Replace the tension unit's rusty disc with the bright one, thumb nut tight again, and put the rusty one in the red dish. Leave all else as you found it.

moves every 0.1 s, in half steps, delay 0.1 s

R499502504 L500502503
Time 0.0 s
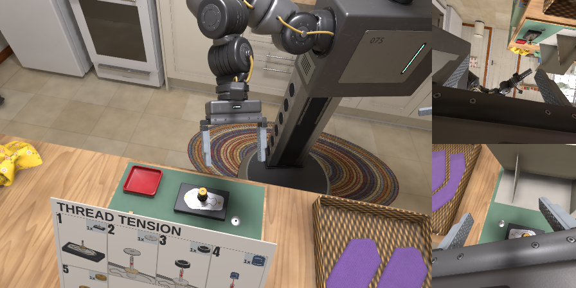C552 R519614325510567426403490478110e474549425 L641614358414548516478493403110e751614363

R496496504 L500496503
R496482504e500480479 L500482503e497482497
R497464506e500462479 L499464504e497464497
R497450506e500448479 L499450504e496452496
R497446506e502446480 L499446504e497448494
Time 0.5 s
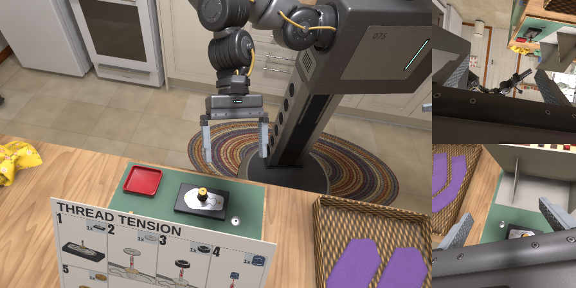C552 R519609325509567426403490478110e474545426 L641609358414548516478493403110e751611363

R497448503e502448480 L500448503e497450494
R497456503e500454476 L500456503e497456497
R499466504e497460473 L500464503e497464500
R499478504e494472471 L500478503e497474503
Re494486471
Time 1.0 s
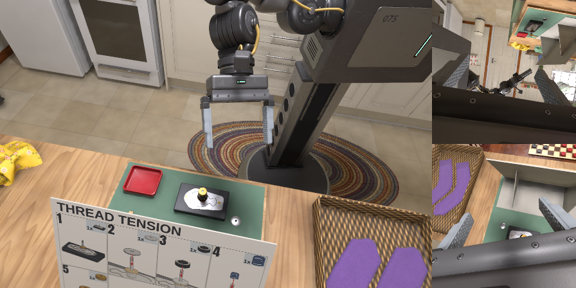C552 R519597325510567426403490478110e474533426 L641598358414548516478493403110e751599363

hold
hold
hold
hold
hold
B500500495
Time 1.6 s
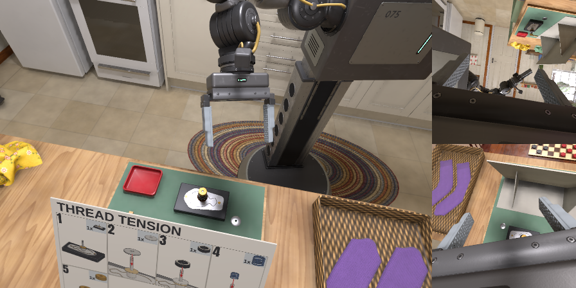C552 R519597325510567426403490478110e474532425 L641597358414548516478493403110e751597363

R496502504 B500500486
B500500476
R493502507e509480481 L496500504 B500500466
Re509476481 B500500457
B500500449
